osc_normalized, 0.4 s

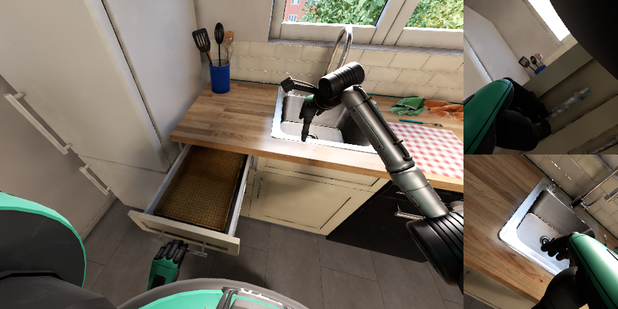R 590 -92 323, 0 0 -100, 100 0 0, 96, tips 15 -12 123, 21 106 124, 4 106 125, -13 107 122, -28 104 102. L 208 221 32, 82 0 -58, -58 1 -82, 3, tips 16 -42 124, 21 -59 126, 4 -61 124, -12 -62 121, -27 -57 109. Base. Head 14 46. Camera 87 20 679, 66 17 -73, 25 -97 0

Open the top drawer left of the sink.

[0.000, 0.000, 0.000, 0.000, 0.000, 0.000, -1.00, 0.000, 0.000, 0.000, 0.000, 0.000, 0.000, 0.000, 0.000, 0.000, 0.000, 0.000, 0.000, 0.000, 0.000, 0.000, 0.000, 0.000, 0.000, 0.000, 0.000, 0.000, 0.69, -0.026, 0.247, 0.103, 0.006, -0.155, 0.044, -0.003, -0.085, 0.017, -0.003, -0.065, 0.009, 0.001, -0.044, 0.000, 0.000, 0.000, 0.000, 0.000, 0.000]
